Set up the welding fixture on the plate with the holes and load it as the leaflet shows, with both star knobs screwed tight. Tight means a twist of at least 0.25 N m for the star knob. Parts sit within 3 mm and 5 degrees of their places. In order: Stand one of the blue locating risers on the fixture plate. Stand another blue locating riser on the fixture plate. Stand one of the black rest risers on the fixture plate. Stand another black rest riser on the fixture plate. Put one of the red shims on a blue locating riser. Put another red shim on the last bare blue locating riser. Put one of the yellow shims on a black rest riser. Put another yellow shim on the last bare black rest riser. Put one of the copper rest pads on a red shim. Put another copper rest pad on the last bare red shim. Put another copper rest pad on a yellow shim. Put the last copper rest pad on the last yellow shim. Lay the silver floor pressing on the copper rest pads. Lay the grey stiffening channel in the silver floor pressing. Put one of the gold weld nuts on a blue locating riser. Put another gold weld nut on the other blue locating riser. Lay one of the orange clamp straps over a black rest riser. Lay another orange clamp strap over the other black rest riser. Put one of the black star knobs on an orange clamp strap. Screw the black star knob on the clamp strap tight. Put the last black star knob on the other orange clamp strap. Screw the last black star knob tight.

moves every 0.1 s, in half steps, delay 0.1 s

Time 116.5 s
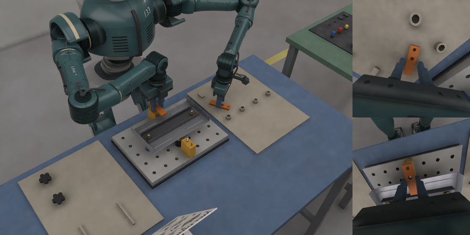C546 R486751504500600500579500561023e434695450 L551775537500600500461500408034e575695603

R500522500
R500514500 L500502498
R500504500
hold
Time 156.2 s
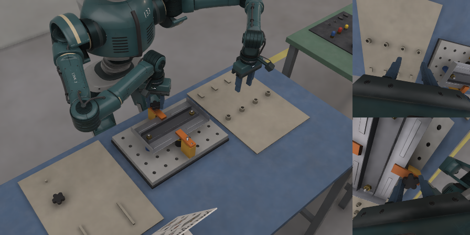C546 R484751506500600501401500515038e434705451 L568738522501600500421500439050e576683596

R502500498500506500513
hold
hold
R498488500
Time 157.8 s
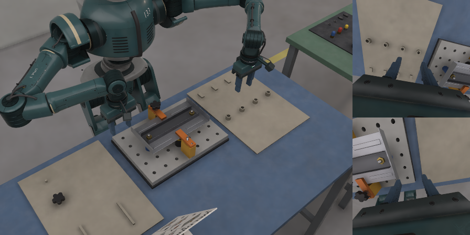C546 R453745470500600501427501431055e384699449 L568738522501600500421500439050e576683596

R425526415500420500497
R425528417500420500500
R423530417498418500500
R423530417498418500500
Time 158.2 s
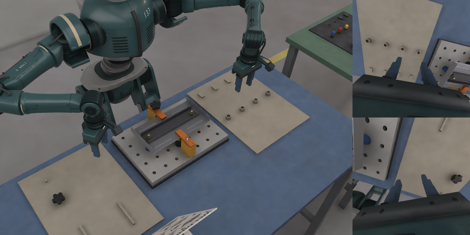C546 R437751452500600501476501403052e364697459 L568738522501600500421500439050e576683596

R425528417498418500500
R425530417500420500500
R423530417500424500500
R423532419498438500500
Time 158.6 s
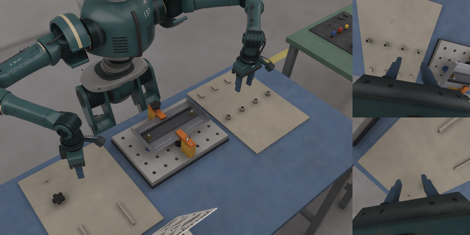C546 R422757435500600501532501405052e355694466 L568738522501600500421500439050e576683596

R427536421498454500500
R441536437498470500500
R462534460500484500500
R482524480
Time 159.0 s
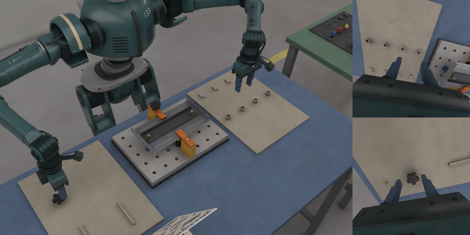C546 R408764420500600501559500419052e352693468 L568738522501600500421500439050e576683596

hold
hold
hold
R500500500
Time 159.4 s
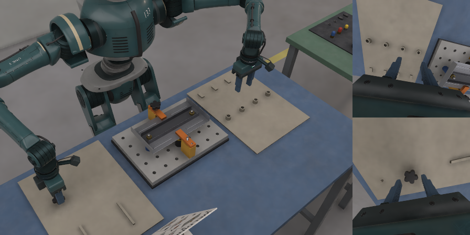C546 R406766419500600501559500420052e353694468 L568738522501600500421500438050e576683596

R500502500
R500516502498498500500
R500532502498496500500
R500538502
R500534500500498500460
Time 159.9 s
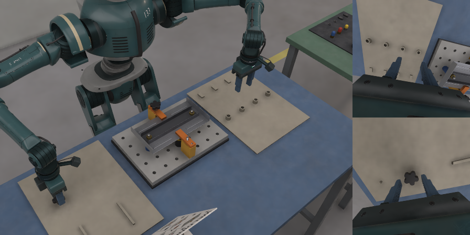C546 R406769419500600500560500420052e353694468 L568738522501600500421500439050e576683596

R500520500500500500460
R500508500500500500460
R500502500500500500460
R500502500500500500490
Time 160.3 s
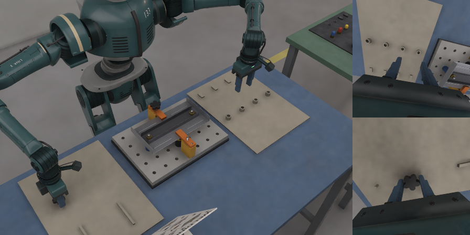C546 R406774419500600500561500421040e354696467 L568738522501600500421500439050e576683596

R500502500500500500490
R500498502500500500490
R500482502
R508460502
R536442514500492500500
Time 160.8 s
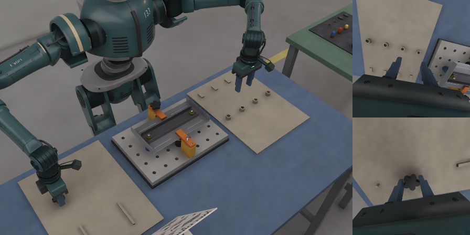C546 R406772419500600500561500421039e354695467 L568738522501600500421501439050e576683596

R566436531500478500500
R588444539500460500500e524500474
R598454543500446500500
R602462545500434500500
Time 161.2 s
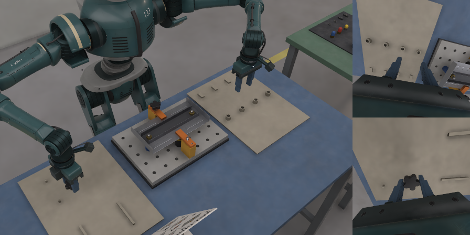C546 R420760425500600499576499435039e356695465 L568738522501600500421501438050e576683596

R600466547502426500500
R602466547502422500500
R602466547500422500500
R602466547500424500500
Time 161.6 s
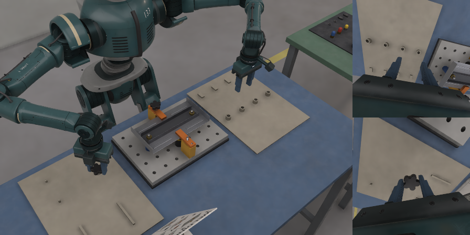C546 R439753434500600500597500475039e367697457 L568738522501600500421501439050e576683596

R602466545500424500500e586500461
R602468545500422498500e594494465
R602470547500422498500
R604474547502422500500
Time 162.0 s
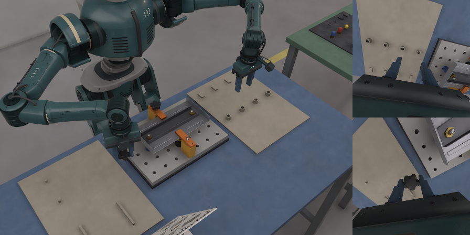C546 R462746445500600500593500537039e385698449 L568738522501600500421501439050e576683596

R604478547500422500500
R606486549500422500500
R606490549500424498500
R606494549500428498500
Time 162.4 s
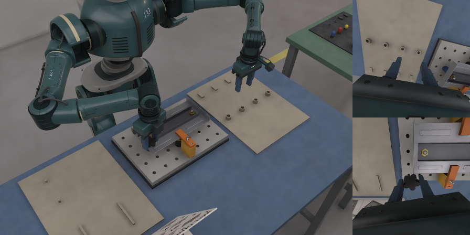C546 R484742455500600500558500581039e407697445 L568738522501600500421501439050e576683596

R604498547500434498500
R602502547500448500500
R596508545500464500500
R570514533500480498500
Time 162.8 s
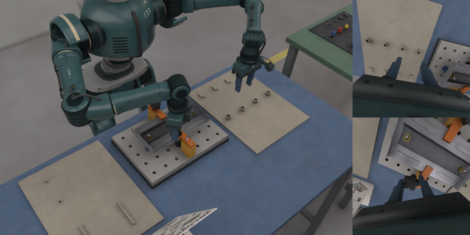C546 R503741463500600501522500597039e430696448 L568738522501600500421501439050e576683596

R542518518
R516514506
hold
hold
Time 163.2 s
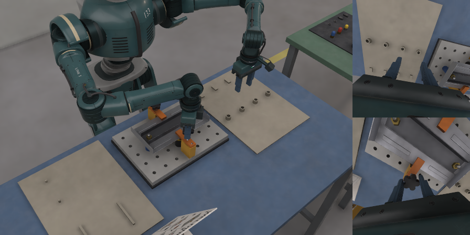C546 R513744468500600501514499599039e440697452 L568738522501600500421501439050e576683596

R500500500
R500502500
R500510500
R500518500
R500522500
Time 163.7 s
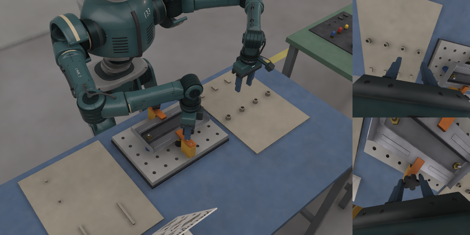C546 R513745468500600501514499599039e440698452 L568738522501600500421500439050e576683596

R500522500
hold
hold
R500500500
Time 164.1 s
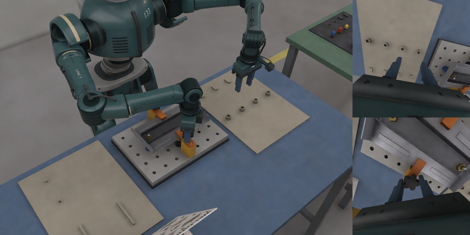C546 R513749468500600500514500599039e440700453 L568738522501600500421500439050e576683596

hold
R500500500500506500500
R500500500500542500500
R500500500500582500500
R500500500500604500500
R500500500500610500500
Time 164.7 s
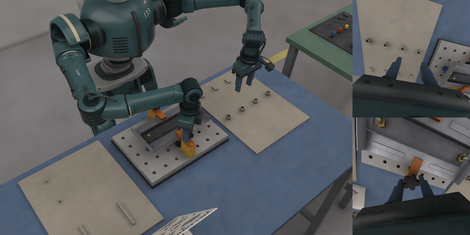C546 R513749468500600500541500591039e440700453 L568738522501600500421500438050e576683596

R500500500500610500500
R500500500502608500500
R500500500502608500500
R500500500502610502500
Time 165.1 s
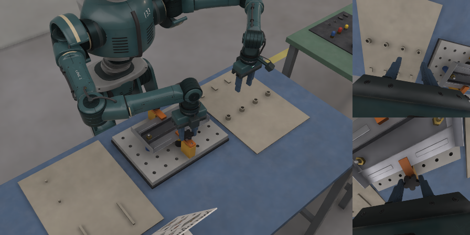C546 R513749468500600500593500536039e440702453 L568738522501600500421500439050e576683596

R500500500502610502500
R500500500502610502500
R500500500500608502500
R500500500500608502500
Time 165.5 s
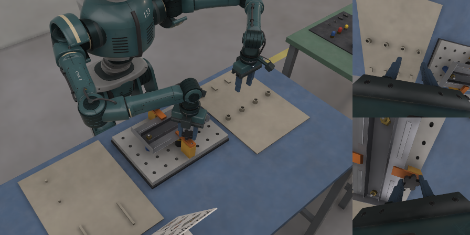C546 R513749468500600501595500469039e440703453 L568738522501600500421501439050e576683596

R500500500502610502500
R500500500502610502500
R500500500502610502500e504516506
R500500500502610502500
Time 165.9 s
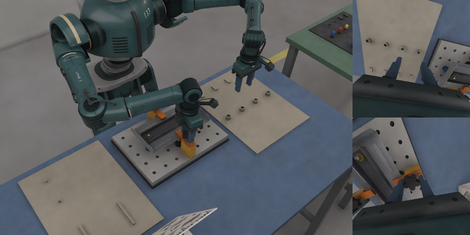C546 R513749468501600500545500411039e440705453 L568738522501600500421500439050e576683596

R500500500502610502500
R500500500502608502500
R500500500502608500500
R500500500502610500500e498498498
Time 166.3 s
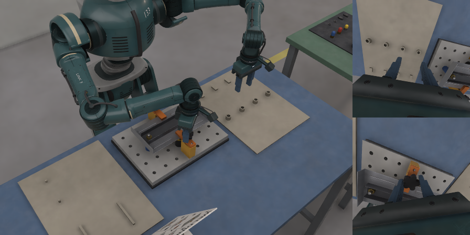C546 R513749468500600500461500408039e441708454 L568738522501600500421500439050e576683596

R500500500502610500500
R500500500502610500500
R500500500502610500500
R500500500502608500500e498502500
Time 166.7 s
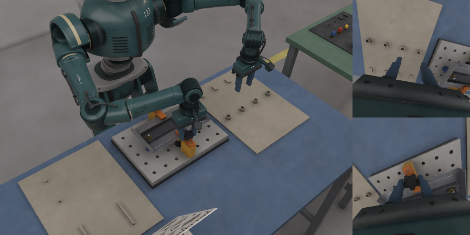C546 R513749468500600500407500462039e441708455 L568738522501600500421500439050e576683596

R500500500502608500500e498488496
R500500500502610500500
R500500500502610500500
R500500500500604502500
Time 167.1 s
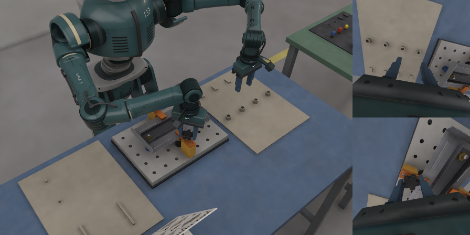C546 R513749468500600501404500529039e441708454 L568738522501600500421500439050e576683596

R500500500500576502500
R500500500500546500515
R500500500500522500512
hold
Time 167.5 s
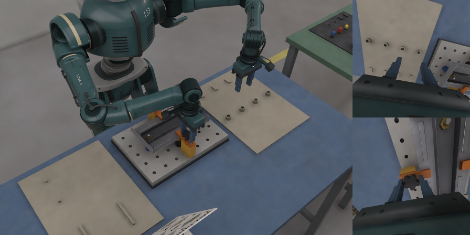C546 R513749468501600500442500582041e441710455 L568738522501600500421500439050e576683596

hold
R500500500500492500500
R500500500500454500500
R500500500500414500500
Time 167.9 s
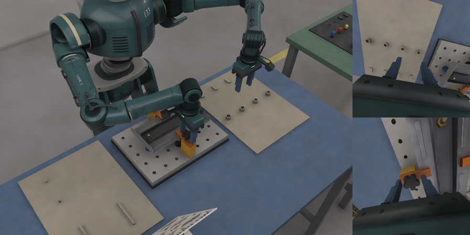C546 R513749468501600500444500583051e441710455 L568738522501600500421500439050e576683596

R500500500500392500500
R500500500500388500500
R500500500500388500500
R500500500500388498500
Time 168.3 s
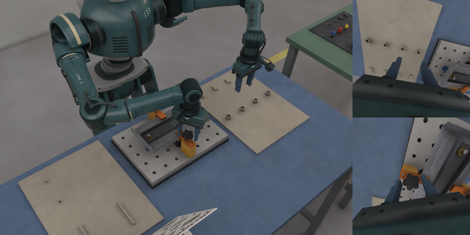C546 R513749468500600501407500537051e441707454 L568738522501600500421500439050e576683596

R500500500500386498500
R498500500498386498500
R500500500498388500500
R500500500500388500500
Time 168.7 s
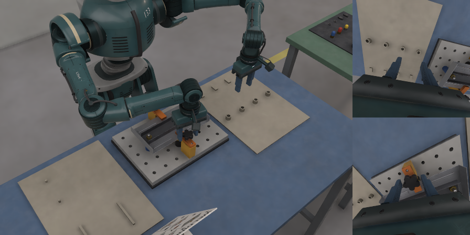C546 R513750468500600501409500459051e440705453 L568738522501600500421501439050e576683596

R500498500500388500500
R500500500500388498500
R500500500500386498500
R500500500500386500500
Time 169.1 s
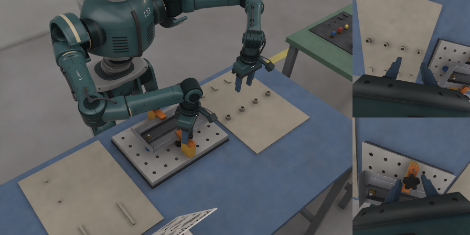C546 R513749468500600500466500406051e440702453 L568738522501600500421500439050e576683596

R500500500500388500500
R500500500500388500500
R500500500500388498500
R500500500500388498500
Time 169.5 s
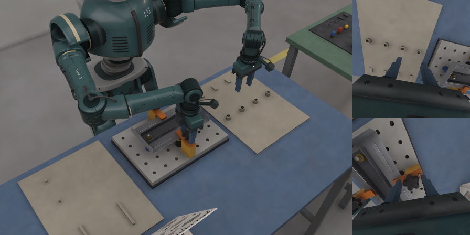C546 R513750469500600500545500411051e440700453 L568738522501600500421500439050e576683596

R500500500500388500500
R500500500500388500500
R500500500500388500500
R500500500500386498500
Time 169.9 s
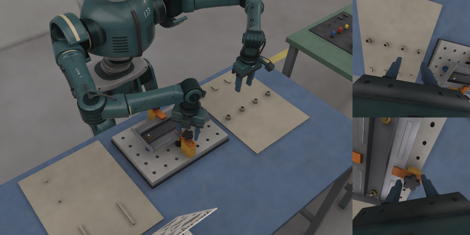C546 R513749468500600500595500470051e440699452 L568738522501600500421500439050e576683596

R500500500500386498500
R500500500500388500500
R500500500498388500500
R500500500500388500500
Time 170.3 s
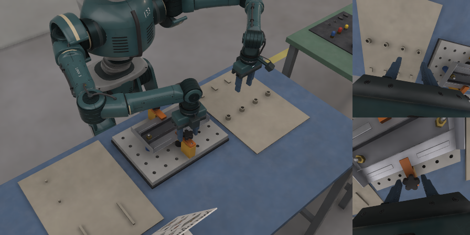C546 R513750468500600501582500557051e440698452 L568738522501600500421500439050e576683596

R500500500500388498500
R500500498500394498460
R500500500500424500460
R500500500500460500460
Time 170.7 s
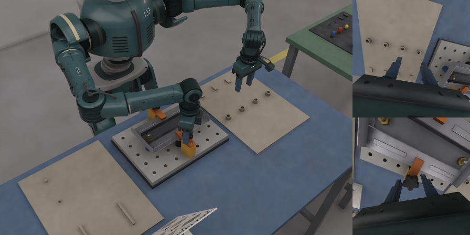C546 R513749468501600501526499596051e440697452 L568738522501600500421500439050e576683596

R500500500500486500460
hold
hold
hold
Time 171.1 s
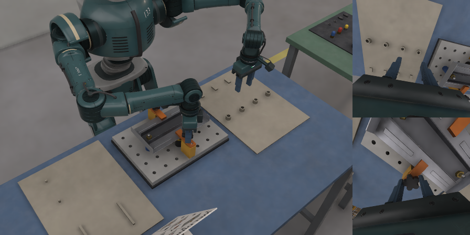C546 R513749468500600501500499600039e440696452 L568738522501600500421500439050e576683596

hold
R500500500500544500500
R500500500500590502500
R500500500500612502500
R500500500500612502500
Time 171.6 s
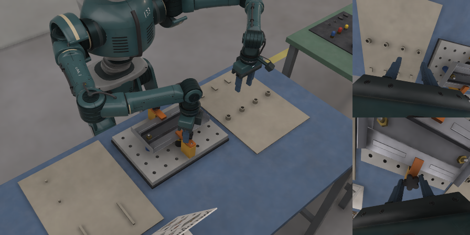C546 R513749468500600501539499592039e440697452 L568738522501600500421501439050e576683596

R500500500500612502500
R500500500500612502500
R500500500500612502500
R500500500502612502500
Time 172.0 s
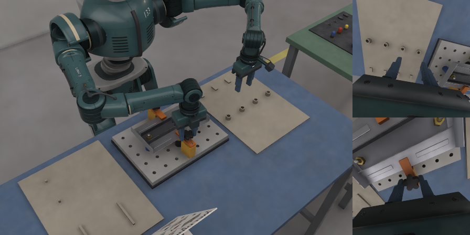C546 R513750468500600500593500536039e440698452 L568738522501600500421501439050e576683596

R500500500502612502500
R500500500502612502500e500514502
R500500500500612502500
R500500500502612502500
